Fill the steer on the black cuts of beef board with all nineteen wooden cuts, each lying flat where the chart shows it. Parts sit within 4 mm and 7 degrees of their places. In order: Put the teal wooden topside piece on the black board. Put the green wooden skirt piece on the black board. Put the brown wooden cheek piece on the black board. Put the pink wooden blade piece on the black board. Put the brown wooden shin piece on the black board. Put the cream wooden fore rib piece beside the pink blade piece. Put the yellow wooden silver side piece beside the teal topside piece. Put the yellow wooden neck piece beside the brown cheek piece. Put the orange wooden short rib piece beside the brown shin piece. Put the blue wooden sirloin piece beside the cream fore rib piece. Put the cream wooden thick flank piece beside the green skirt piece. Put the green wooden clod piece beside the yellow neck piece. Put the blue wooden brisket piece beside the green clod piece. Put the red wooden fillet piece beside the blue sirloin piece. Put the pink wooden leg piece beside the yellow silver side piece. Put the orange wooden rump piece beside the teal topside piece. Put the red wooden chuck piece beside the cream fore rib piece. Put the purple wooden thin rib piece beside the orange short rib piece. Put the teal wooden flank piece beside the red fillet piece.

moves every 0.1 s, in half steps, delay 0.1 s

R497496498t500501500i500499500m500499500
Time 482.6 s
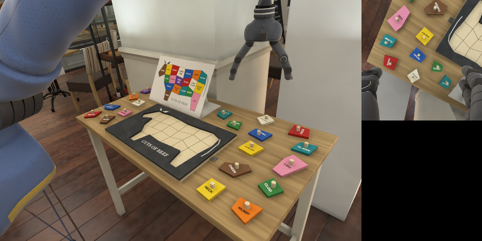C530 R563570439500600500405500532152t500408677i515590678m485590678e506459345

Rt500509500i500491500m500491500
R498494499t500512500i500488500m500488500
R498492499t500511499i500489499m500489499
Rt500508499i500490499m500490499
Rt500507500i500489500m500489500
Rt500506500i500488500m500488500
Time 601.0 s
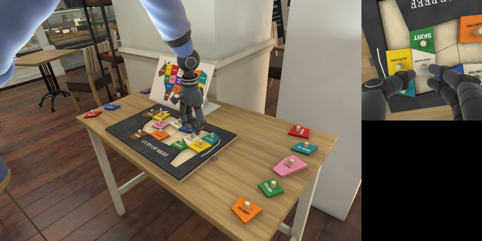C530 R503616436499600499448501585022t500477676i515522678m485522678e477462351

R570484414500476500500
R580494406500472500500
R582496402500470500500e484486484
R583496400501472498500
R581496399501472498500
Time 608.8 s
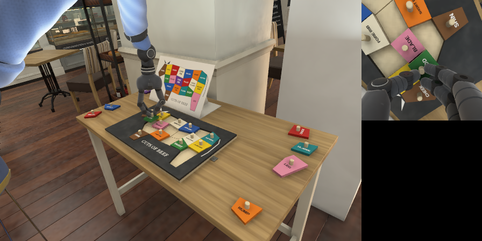C530 R455619481492599493401491486002t500486676i515513678m485508677e473460401

hold
hold
hold
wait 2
R498498496
hold
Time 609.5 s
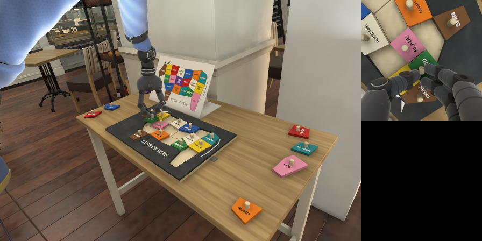C530 R455619480492599494401491486002t500486676i515513678m485508677e474460401

R498496496
R498496496
hold
hold
R497500498504500498500
R497504498506502494500
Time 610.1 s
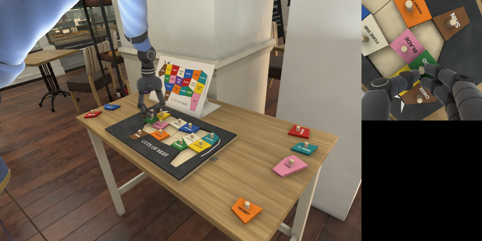C530 R455619480492600494401491486002t500486676i515513678m485508677e474460401

R498508496
R498510496
R498510499503500499500
R500508500
R499504497
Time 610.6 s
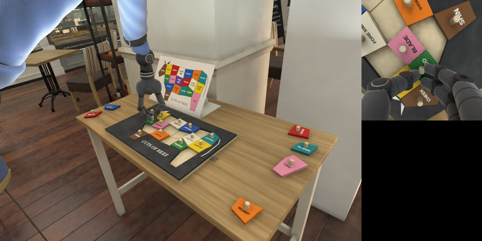C530 R455622480494600497401494487002t500486676i515513678m485508677e475462401

R499500497
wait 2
Rt500502500i500497499
Rt500501500i500499500
Rt500498500i500502500m500502500
Rt500497500i500503500m500503500
Rt500496500i500504500m500505500
Rt500492500i500507500m500511501
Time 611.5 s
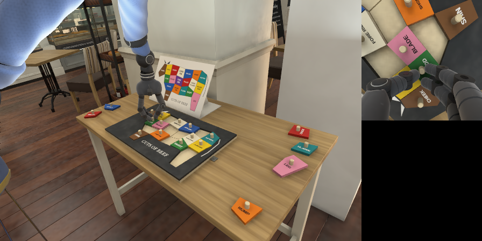C530 R455623480495600497401494487006t500484677i515515678m485509677e475462401

Rt500494500m500511501
Rt500495500
hold
Rt500498500
R498490499t500499500
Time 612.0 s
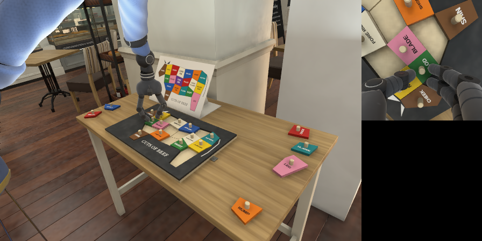C530 R455623480495600497401494487022t500477677i515522678m485521678e475462401

R498476499
R491458504
R478442513t500501500e476470502
R455446532e473474526
R432466555
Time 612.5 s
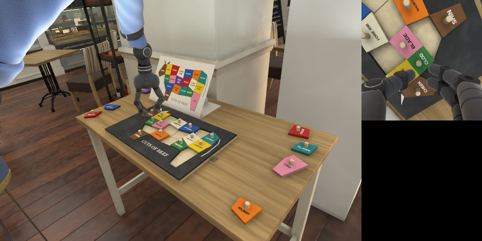C530 R451613483495600497401495487023t500476677i515522678m485522678e470456400

R413486571501498498500
R405496581
R400496582501498498500e455500602
R395496582504498498500e462514598
R396496580e473528589
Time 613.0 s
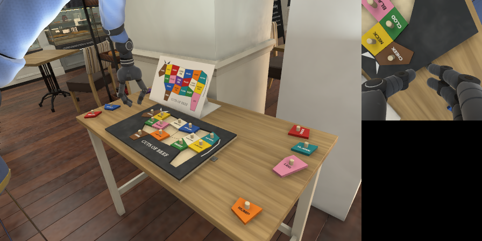C530 R430612502497600497401497485022t500477677i515522678m485522678e463455420

R402496579504500498500e478538587
R403496580504500498500e474538587
R401496580e456526588
R400500578503498499500e462538587
R405500576e476558583
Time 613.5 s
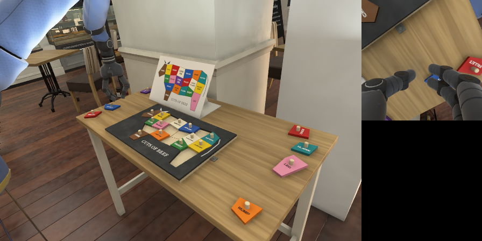C530 R404611523500600499401500485022t500477677i515522678m485522678e452461444

R421512565e479558574
R445530544
R467538524
R483532509
R496518500
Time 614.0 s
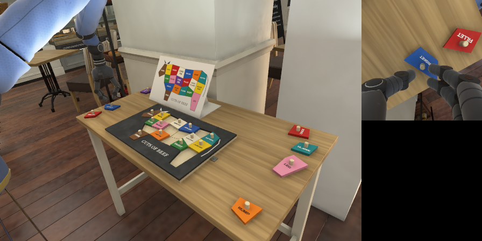C530 R388618536500600499401500484022t500477677i515522678m485522678e444471461

R499506497
R499500497
hold
hold
R499504497t500505500i500494500m500494500
R501510498
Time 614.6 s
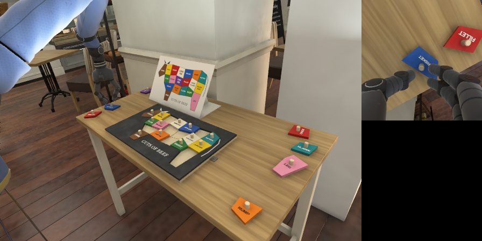C530 R388621536500600500401500484021t500478677i515521679m485521678e444473463

R501516498t500505500i500494500m500494500
R499516497t500505500i500494500m500494500
R499514497503500499500t500505500i500494500m500494500
R498508499t500505500i500494500m500494500
R498504499t500499500i500499499m500494499
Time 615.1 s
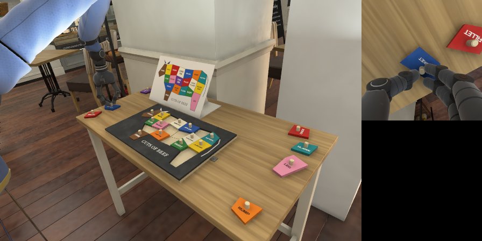C530 R389625536500600500401500484005t500485677i515513679m485511679e444475464

Rt500502499i500496498m500498499
Rt500504498i500495498m500499499
Ri500496499m500500499
Ri500496499
R499496497
R499490497
R498480496
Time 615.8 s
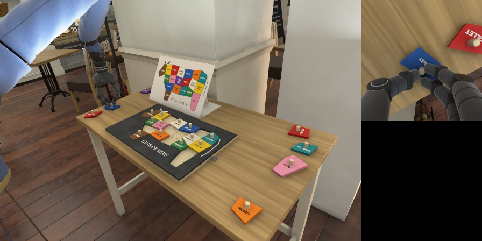C530 R389625536500600500401500484003t500485676i515513679m485508677e444475464

R497466498
R498458499
R498462499
R498472496
hold
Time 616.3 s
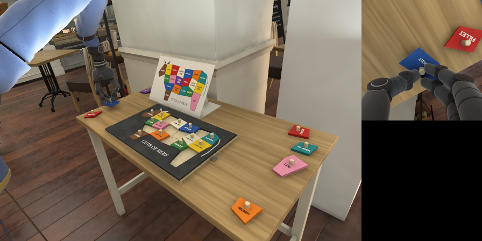C530 R389618536500600501401500484003t500486676i515513679m485508677e444471461

R498494499
R498498499498500499500
hold
hold
hold
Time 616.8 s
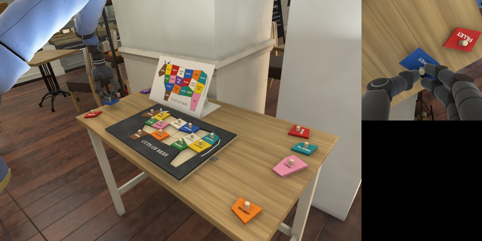C530 R389617536500600500401500484003t500486676i515513679m485508677e443470461

hold
R505490491
R513482482500502500500
R534474460500504500500
R553472439500508500500
R572478419499510502500i500494498e584512418
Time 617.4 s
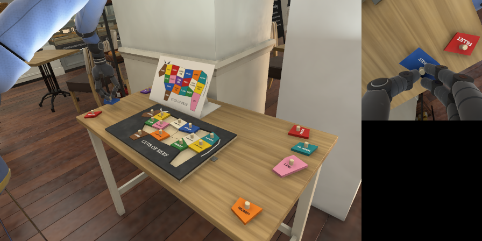C530 R394613531500600500401500486003t500486676i515513679m485508677e451469452

R581486408499510502500e592524408
R586494403496510502500
R585496404496512502500
R579498412495510501500
R573498418496510500500
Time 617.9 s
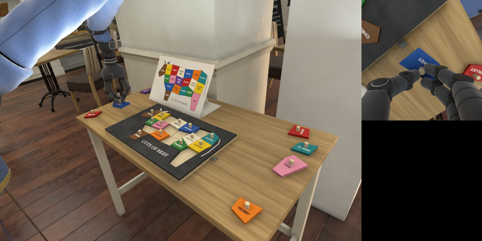C530 R413611510497600500400497495003t500486676i515513679m485508677e471475430

R565498427496508500500
R558498434496508500500
R552498440496508500500
R549496445497506501500
R544496450498506499500
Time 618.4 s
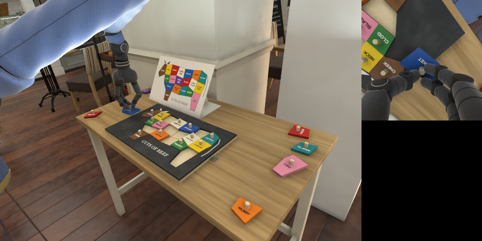C530 R429612491495600498400495503003t500486676i515513679m485508677e487486407

R540496452498506499500e514504445
R539498454497504498500e496464453
R542496453497504498500e484440453
R551496442498508499500e468414444
R563494430499510502500e462406431
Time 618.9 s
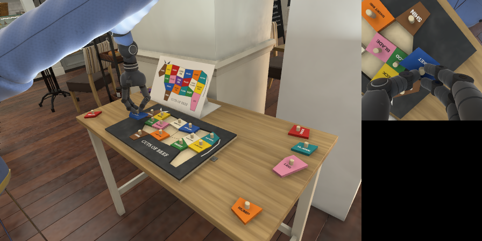C530 R440612479495600497400495507003t500486676i515513679m485508677e490484391

R561496429499508502500e475440429
R551502442500506500500
R533514464
R515528483
R501532494
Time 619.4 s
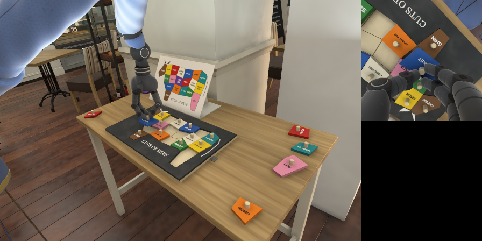C530 R454613465493600497401494513003t500486676i515513679m485508677e484471376

R499526497
R498512499
hold
hold
hold
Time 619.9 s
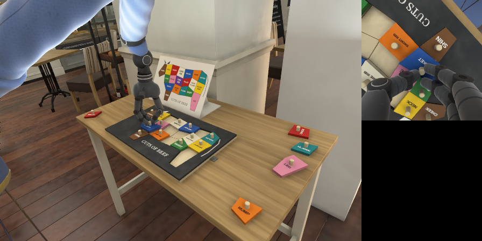C530 R455619464494600496401494513003t500486676i515513679m485508677e486474377

hold
hold
R498500496499502502500
R498502496501504503500
R498508499
R498510499
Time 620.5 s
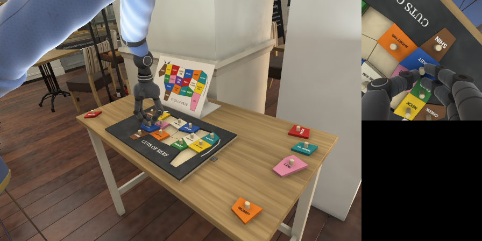C530 R455620464493600497401493515003t500486676i515513679m485508677e487475377

R498510499
R498508499
R499504497
R499500497
hold
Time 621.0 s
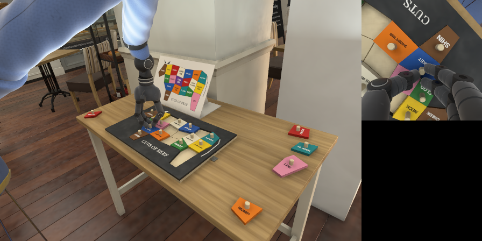C530 R455623464492600497401493515003t500486676i515513679m485508677e488477378

hold
Rt500502500i500497499
Rt500501500i500499500
Rt500498500i500502500m500502500
Rt500497500i500503500m500503500
Rt500496499i500504499m500505500
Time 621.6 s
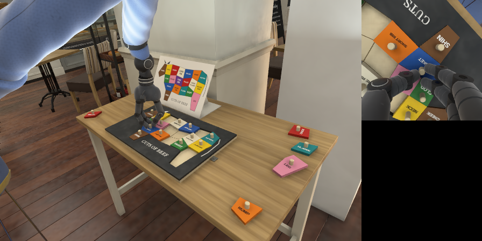C530 R455623464492600497401493515004t500485677i515514679m485509677e488477378

Rt500492500i500508500m500510501
Rt500494500i500507500m500510501
Ri500505500m500508501
Ri500501499
Rm500502500
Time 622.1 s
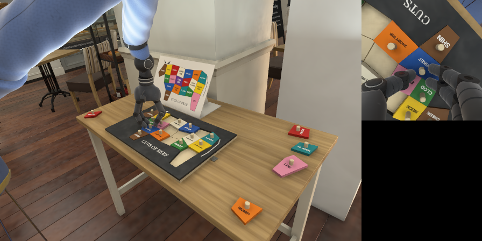C530 R455623464492600497401493515022t500477676i515522679m485521678e488477378

R498490499
R498478499
R489460503
R475444511500498500500
R454446526500494500500e490484524
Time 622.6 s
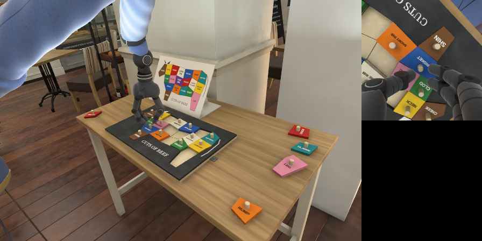C530 R454617465493600497401493515022t500477677i515522678m485522678e487475377

R428466543498492499500e498502557
R414486551498490499500e511534574
R417498548501490498500e512542573
R426498542503492499500e499522567
R427496540503494499500
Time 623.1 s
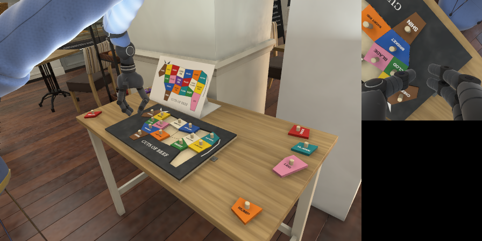C530 R436612476495600496400495507023t500477677i515522678m485522678e486477390

R426494542503492499500
R425496544503492499500
R425496544503492499500
R420496548503492499500
R414496551503490499500
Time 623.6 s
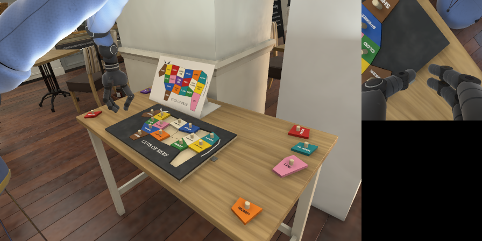C530 R416612488497600497400497500023t500477677i515522678m485522678e478472412

R409496555504490498500
R408496557505490499500
R404494559504490500500e439490587
R399496560503488499500e432494590
R394496565503488499500e427500591
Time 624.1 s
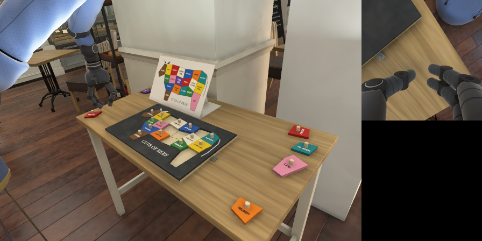C530 R392611503500600498400499491023t500477677i515522678m485522678e459464437

R392500564504488500500e447530589
R404506555503490502500e471556580
R432526539502492501500e479554567
R461538523
R481534512
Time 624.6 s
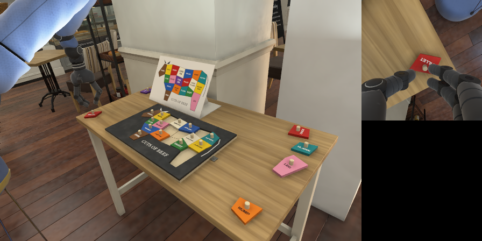C530 R370616517501600499402501482023t500477676i515522678m485522678e444470460

R493522503
R499508497
hold
hold
hold
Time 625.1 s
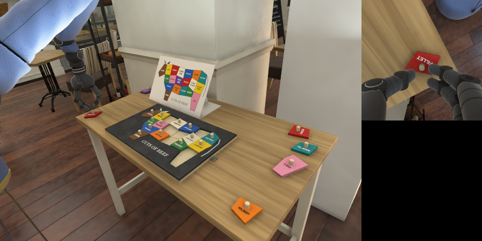C530 R368620518500600500402500482023t500477677i515522678m485522678e442473464

R498504499t500505500i500495500m500495500
R499510497
R499516497t500505500
R499518497t500505500i500495500m500495500
R498516499502498501500t500505500i500495500m500495500
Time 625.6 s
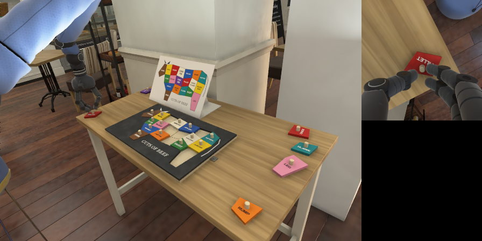C530 R368623518500600500402500482013t500482676i515517678m485517678e442474465

R498510499t500505500i500495500m500495500
R498504499t500505500i500495500m500495500
Rt500499500i500500499m500495500
Rm500495500
Rt500503499i500497499m500499500
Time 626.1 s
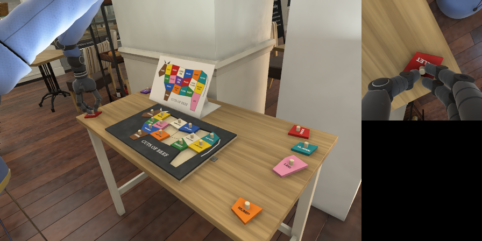C530 R368625518500600500402500481005t500485677i515515678m485509678e442476466

Rt500507498i500495499m500499499
R499496497
R498488496t500505498i500495499
R498480496
R498468499i500494498
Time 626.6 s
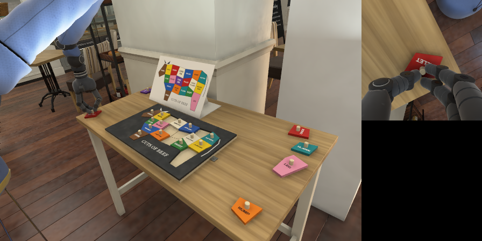C530 R368624518500600501402500481001t500487676i515515679m485508677e442476466

R498460499t500503499
R498462499
R498472496
R499486497
R498494499
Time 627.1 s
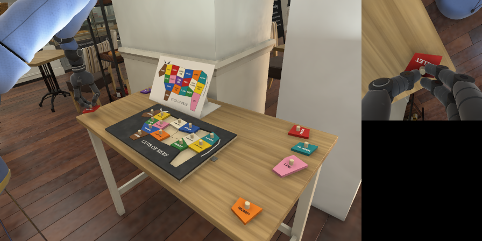C530 R368617517500600501402500481001t500487677i515514679m485508677e443471462

hold
hold
R506490494498502499500
R517482487498504499500
R544474473500508500500e551506458
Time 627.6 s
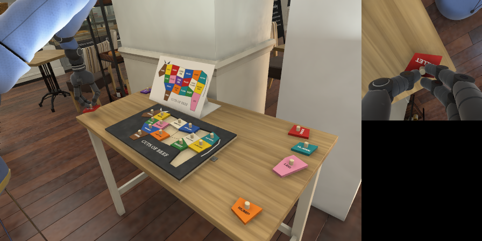C530 R370615517500600500402500482001t500487677i515514679m485508677e444470460

R570472458502510501500e577512434
R595478443500514500500e594520417
R605488437498516499500
R611496436498518499500
R611498436498518499500
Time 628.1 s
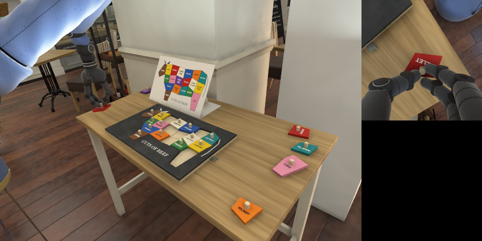C530 R394611503499600500400499495001t500487677i515514679m485508677e468476438

R608498436498516499500
R604496439498516499500e588572392
R590496447498514499500
R579498454498512499500
R570498461498510499500
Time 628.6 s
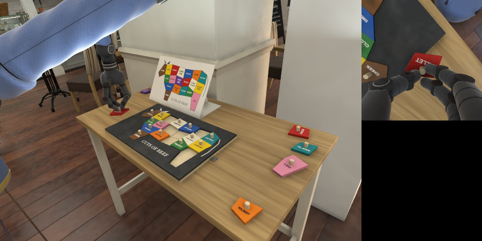C530 R418611490497600501400497507001t500487677i515514679m485508677e487490414

R558498465497510498500
R541498474
R530496481498506496500
R526496483
R527496481499504497500
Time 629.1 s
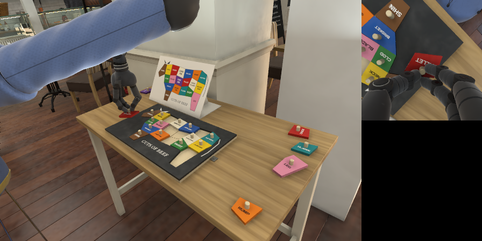C530 R430611483497600500401497514001t500487677i515514679m485508677e496506399

R527498481500504500500e517546468
R526498483500504500500e511520467
R526496483498504499500e507502469
R527496481499506497500e502492469
R530496481498506499500e501476463
